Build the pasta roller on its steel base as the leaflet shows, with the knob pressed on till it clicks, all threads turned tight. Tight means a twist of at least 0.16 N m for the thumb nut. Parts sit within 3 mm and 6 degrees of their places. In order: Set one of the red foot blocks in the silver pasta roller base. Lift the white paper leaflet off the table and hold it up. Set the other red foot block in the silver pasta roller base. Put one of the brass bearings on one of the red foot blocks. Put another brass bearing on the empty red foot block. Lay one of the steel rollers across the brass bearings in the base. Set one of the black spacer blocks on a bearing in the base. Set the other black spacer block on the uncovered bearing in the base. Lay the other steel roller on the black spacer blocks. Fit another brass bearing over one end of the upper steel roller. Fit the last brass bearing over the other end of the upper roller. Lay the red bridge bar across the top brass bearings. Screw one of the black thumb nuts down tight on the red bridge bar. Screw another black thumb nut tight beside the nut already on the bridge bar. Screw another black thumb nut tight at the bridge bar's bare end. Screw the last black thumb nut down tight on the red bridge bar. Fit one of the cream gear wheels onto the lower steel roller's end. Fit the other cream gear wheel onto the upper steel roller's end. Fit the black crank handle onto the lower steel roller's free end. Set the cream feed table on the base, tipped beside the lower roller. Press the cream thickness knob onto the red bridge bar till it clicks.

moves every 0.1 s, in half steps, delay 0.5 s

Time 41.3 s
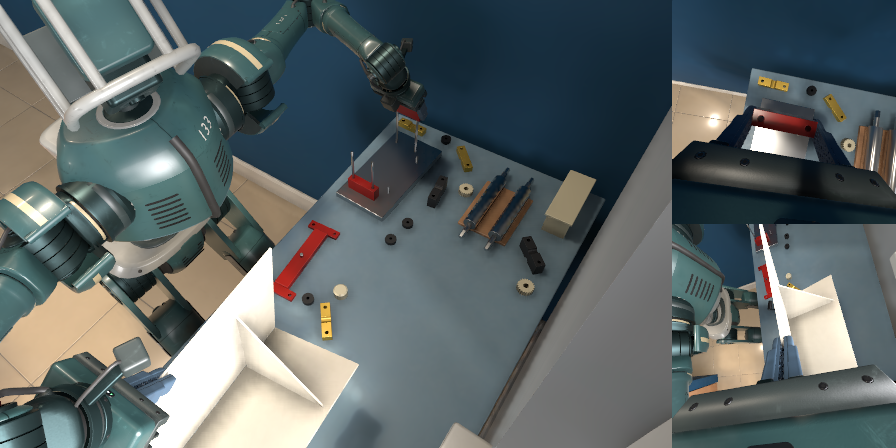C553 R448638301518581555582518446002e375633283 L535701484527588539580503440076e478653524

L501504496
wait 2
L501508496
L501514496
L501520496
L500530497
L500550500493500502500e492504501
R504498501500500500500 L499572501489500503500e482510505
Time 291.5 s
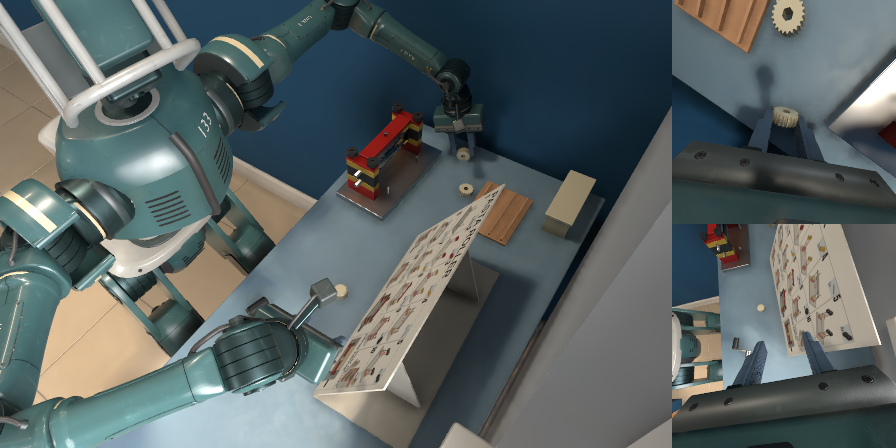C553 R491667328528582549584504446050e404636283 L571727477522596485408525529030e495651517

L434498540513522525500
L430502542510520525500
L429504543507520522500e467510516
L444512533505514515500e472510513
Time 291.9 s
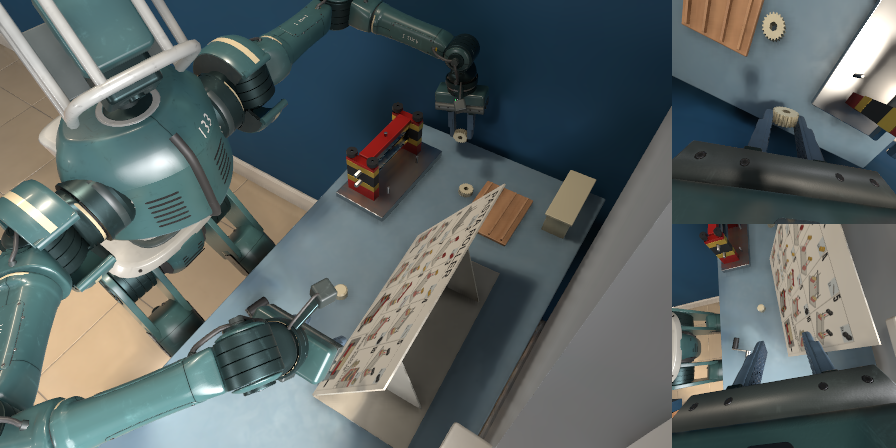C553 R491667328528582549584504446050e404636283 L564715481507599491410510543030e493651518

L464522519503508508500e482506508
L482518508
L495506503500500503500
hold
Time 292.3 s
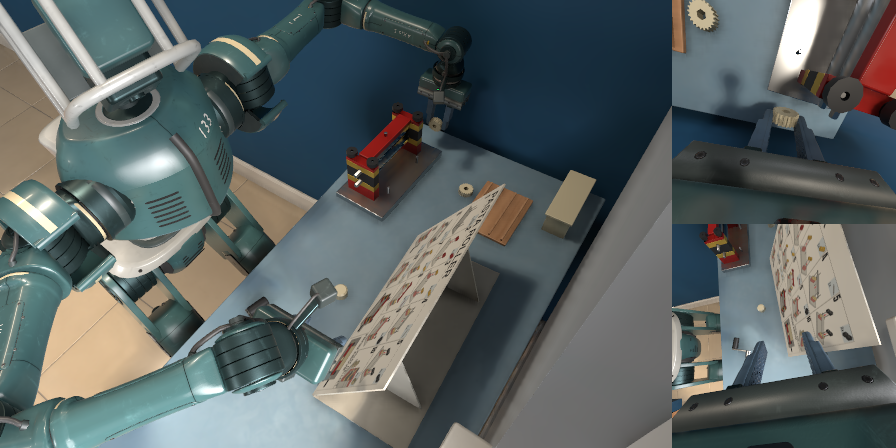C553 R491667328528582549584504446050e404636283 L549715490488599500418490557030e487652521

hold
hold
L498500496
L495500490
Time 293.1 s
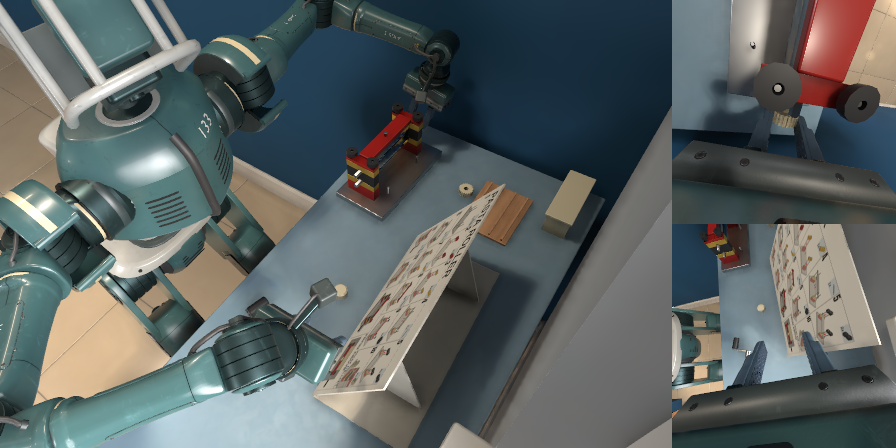C553 R491667328528582549584504446050e404636283 L542718493482598502422484561030e484653522

L495500493
L497498495
hold
hold
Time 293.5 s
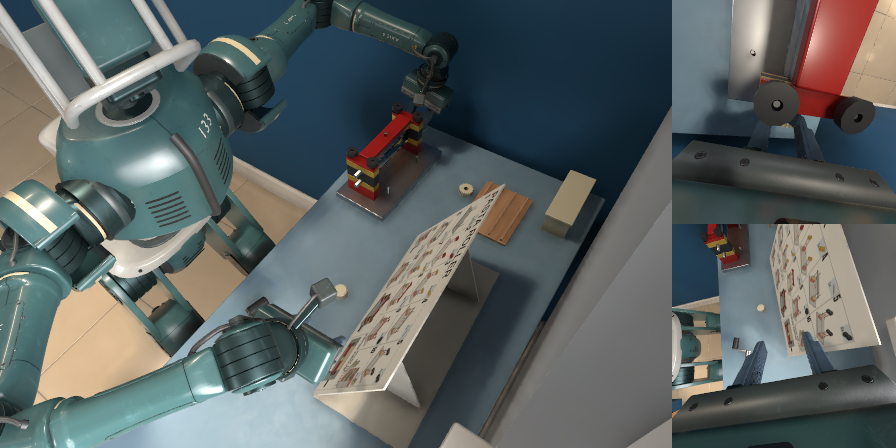C553 R491667328528582549584504446050e404636283 L541718492482598502422484561030e484653522

hold
L497500495
L494500492
L495498493
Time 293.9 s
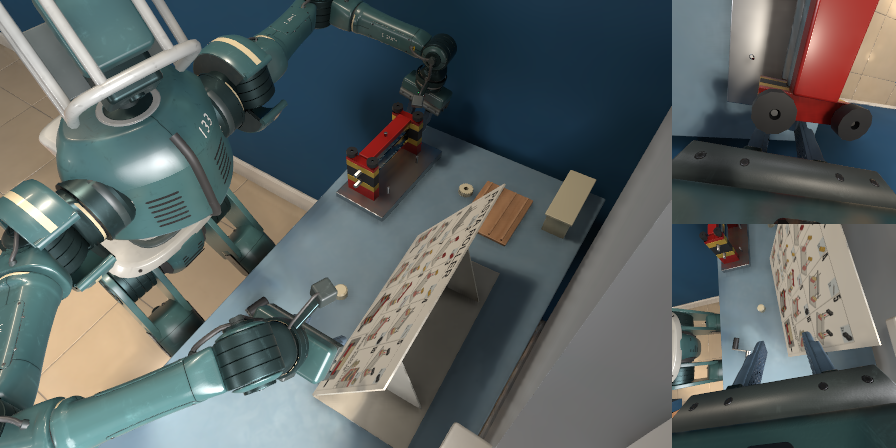C553 R491667328528582549584504446050e404636283 L540718491482598502422484561030e484653522

hold
hold
L500500497490500491500
L498500496481498480500
L498498496479498476500
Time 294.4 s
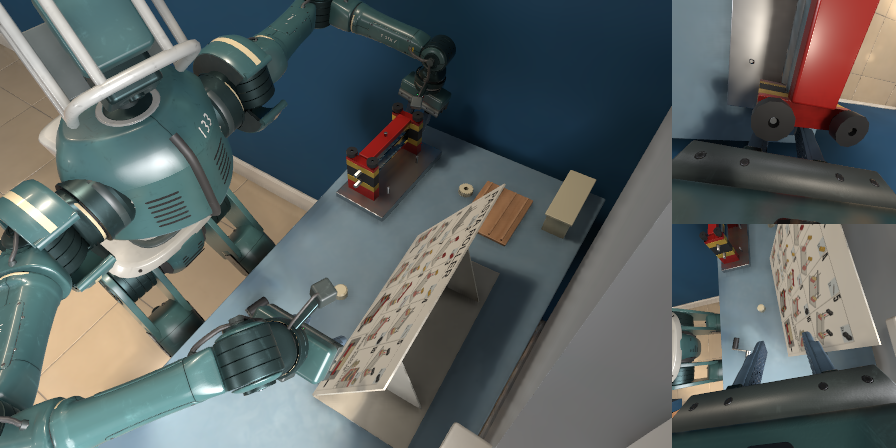C553 R491667328528582549584504446050e404636283 L539718490482598502422484561030e484653522

L498498496482500478500e444524514
L495498493493500493500
L492498490505500510500
L491500486506502511500
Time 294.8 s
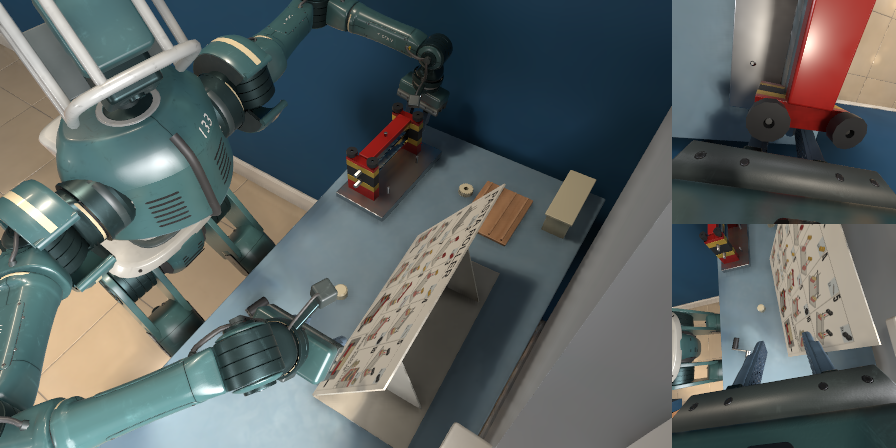C553 R491667328528582549584504446050e404636283 L539719489490599495421495561030e478654524

L494498489
hold
hold
hold
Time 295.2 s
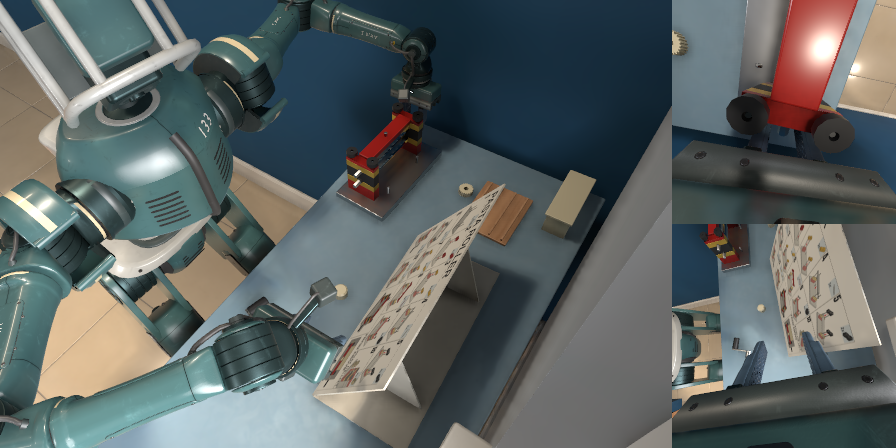C553 R491667328528582549584504446050e404636283 L539719489496599490421502561030e474656526

L497500497499490501500
L499500501500482503500
L500500503499486501500
L503500503499494501500
L506500505
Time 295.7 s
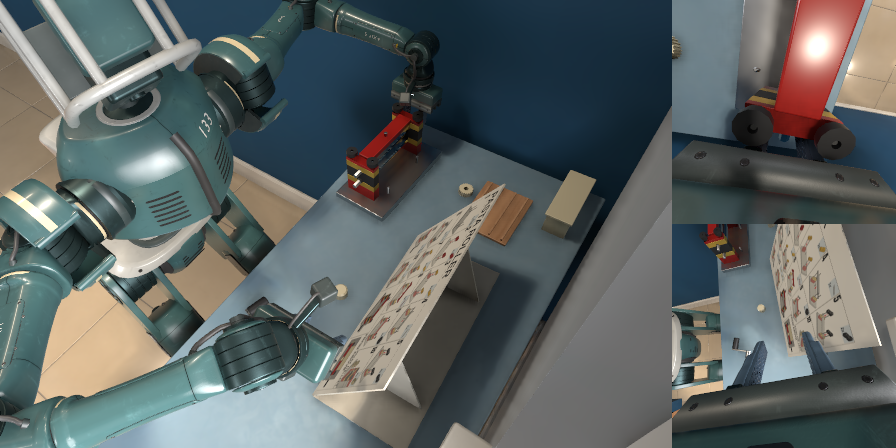C553 R491667328527583549584504446050e404636283 L538718488495600492421501561030e474655526

L506500505500498500500
L504500504500506500500
L501500501500514500500
L499500499500512500500
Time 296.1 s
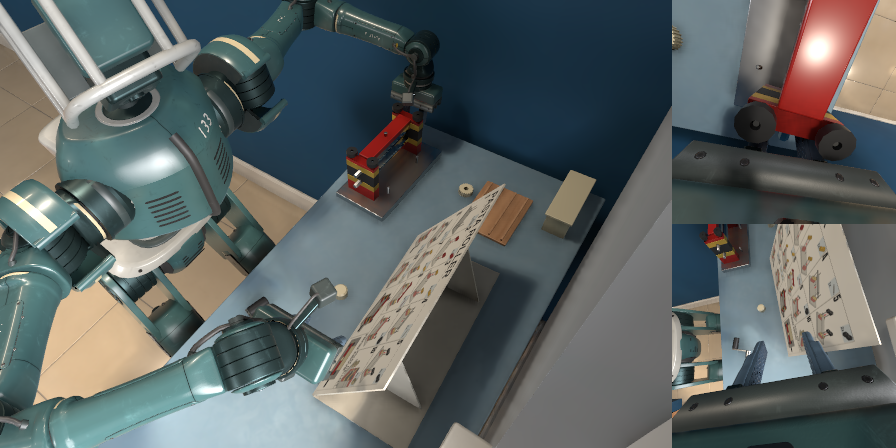C553 R491667328528582549584504446050e404636283 L538718488494599491417500555030e474655526

L497500497
L497500497
L497500497
hold
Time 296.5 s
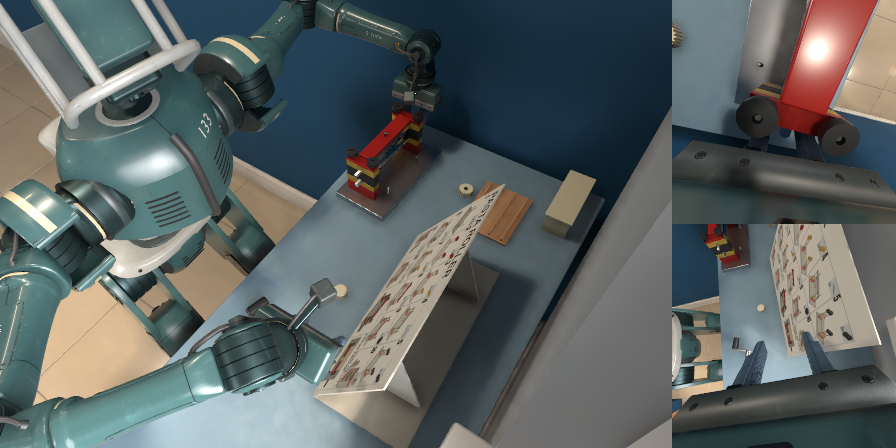C553 R491667328528582549584504446050e404636283 L539719489494599491420500559030e475655525

hold
hold
L499500499500500500510
hold
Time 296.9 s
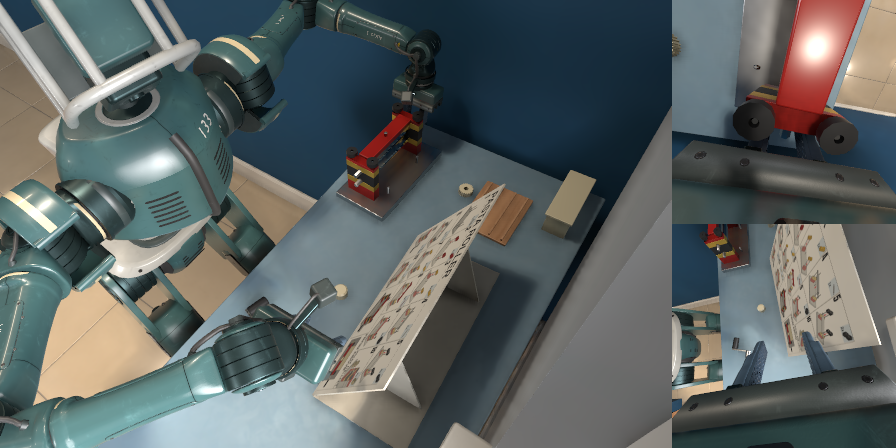C553 R491667328528582549584504446050e404636283 L539719489494599492421500561030e475655525

hold
hold
L503486503
L506460505
L508432510500500500510e501508499
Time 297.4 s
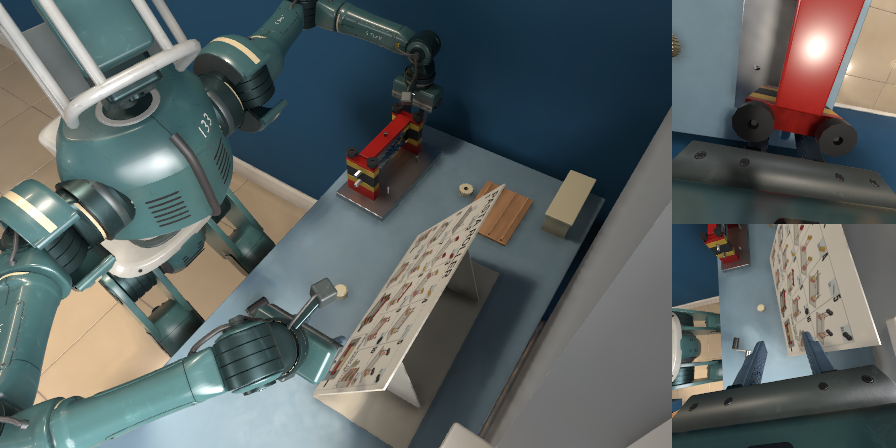C553 R491667328528582549584504446050e404636283 L538718488494599492421500561040e475655525

L508408510
L508410500503486503500
L513432485509462505500
L520456472513444506500
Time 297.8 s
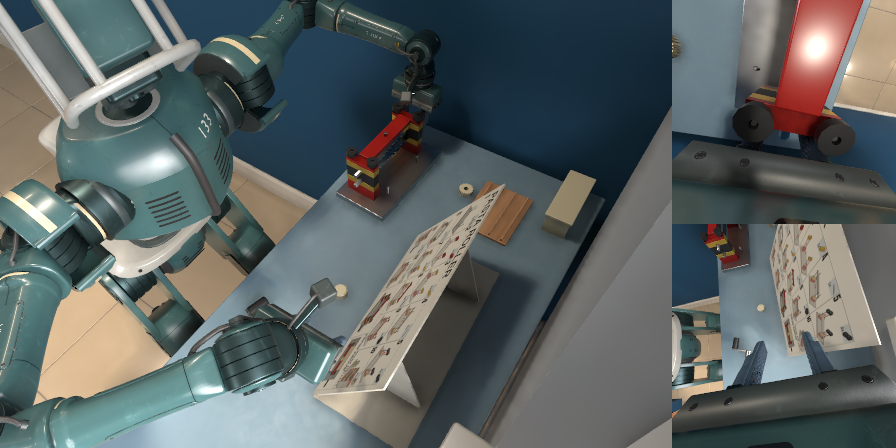C553 R491667328528582549584504446050e404636283 L539716489494599492421500561040e475654526

L522476466515436508500
L524488465516434506500
L522492466517434505500
L521494468519434503500
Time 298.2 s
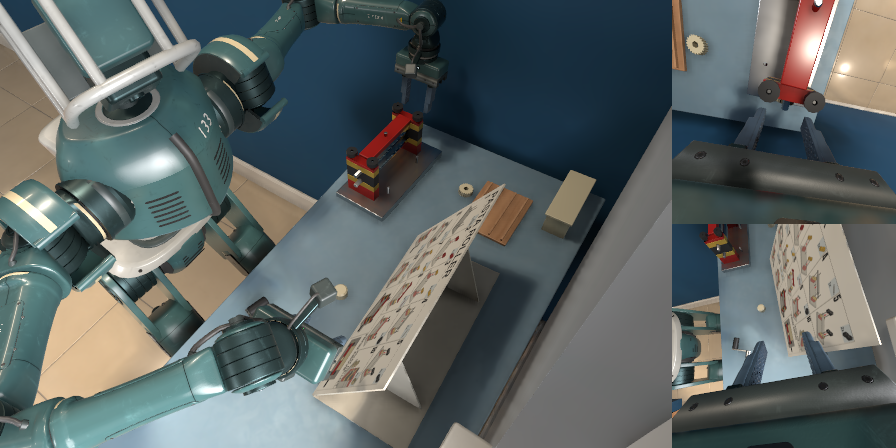C553 R491667328528582549584504446050e404636283 L541698489493600493416498554050e478654524

L521496471517434502500
L520500472518434500500
L518500471520434499500
L518500471520434499500
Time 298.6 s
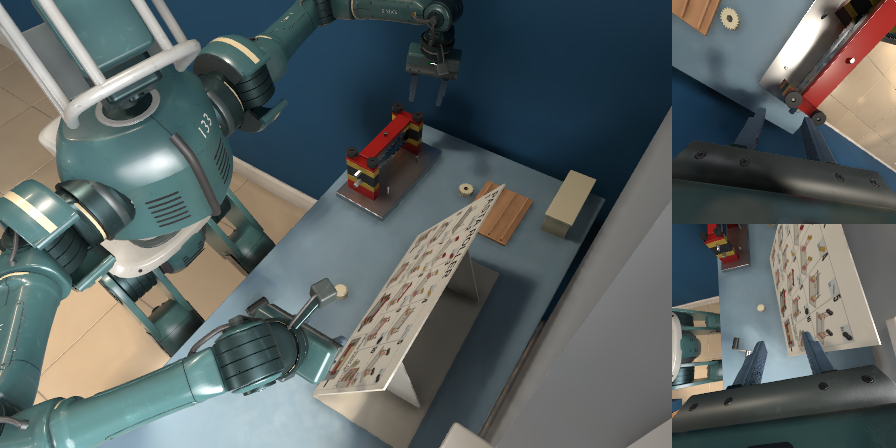C553 R491667328528582549584504446050e404636283 L545693482490599500401490508050e489650520

L518502474520434496500
L517504475521436495500
L517504475521436495500
Re501500501 L517506475521436492500e531488469
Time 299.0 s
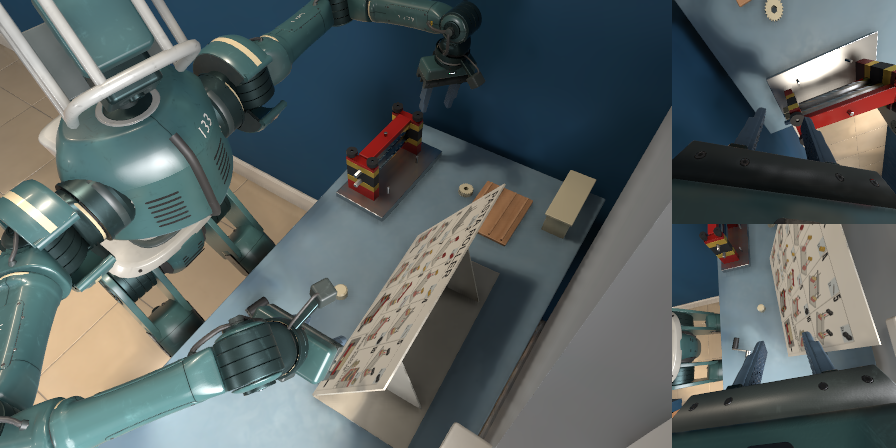C553 R491667328528582549584504446050e404636283 L550692475486599508410490458050e499648514

L517508475522436490500
L517506475522436490500
L516510477524436492500
L516510477523438489500
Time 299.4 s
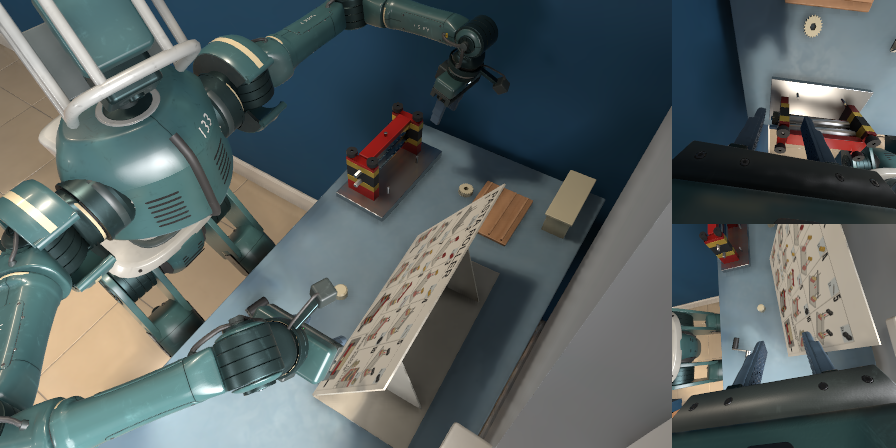C553 R491667328528582549584504446050e404636283 L554693469482597516446503416050e507647507

L514512478525438487500
L514514478526438486500
L514516478527438484500
L514516478526440483500
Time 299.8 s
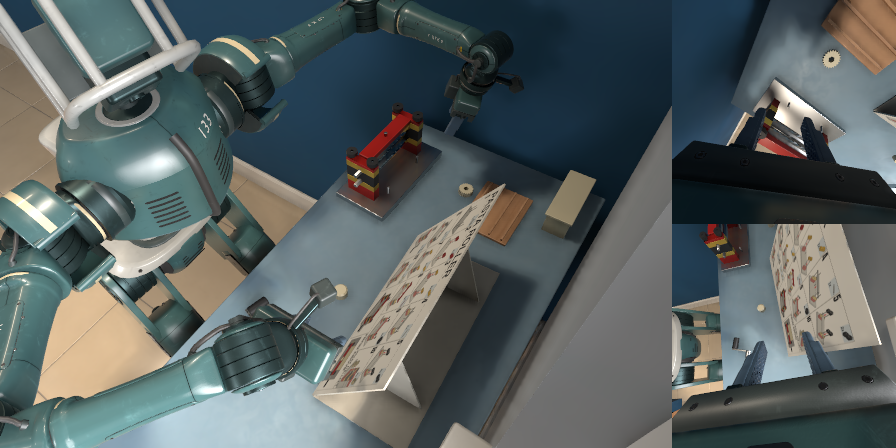C553 R491667328528582549584504446050e404636283 L558694464479595522486519403050e513644500

L514518478527440482500
L514520478527440482500
L513520479527442482500
L513522479529442480500
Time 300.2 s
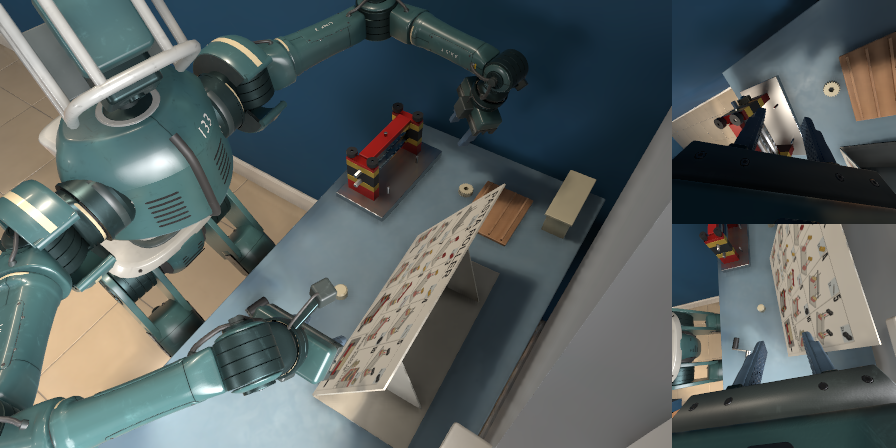C553 R491667328528582549584504446050e404636283 L561697459475592529533537413050e519644491

L513524479529442477500e517500454
L513526479530444476500e517506454
L515526481530444476500e516512452
L515530481531444474500
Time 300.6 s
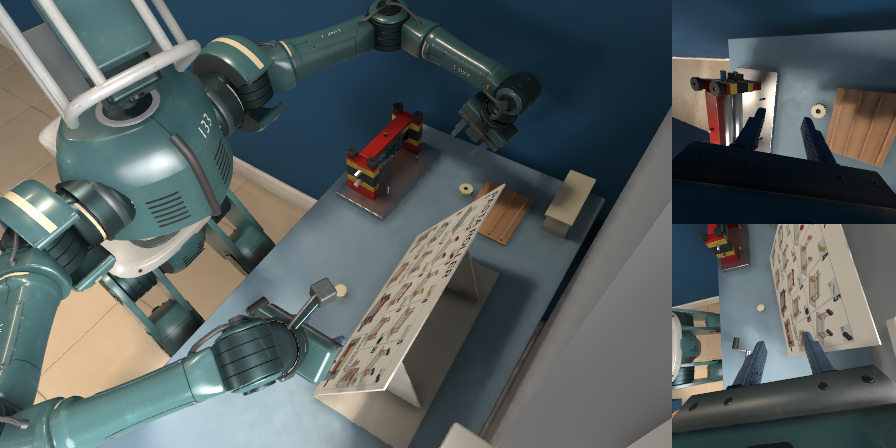C553 R491667328528582549584504446050e404636283 L564702453471588537575545452050e524646482

L514532478531446474500
L514534475531448471500
L516538477531448471500
L512540484527456476500
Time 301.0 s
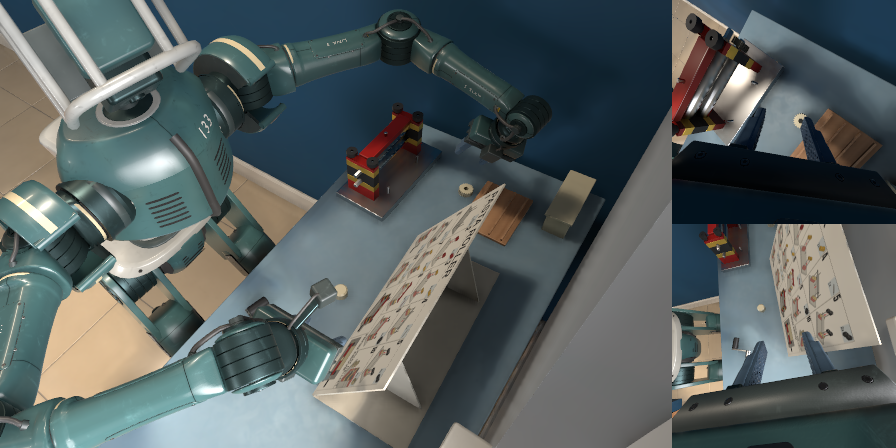C553 R491667328528582549584504446050e404635283 L567707449469585543592538493050e528647472

L503542494518472483500
L497532503509486490500
L499514504
hold
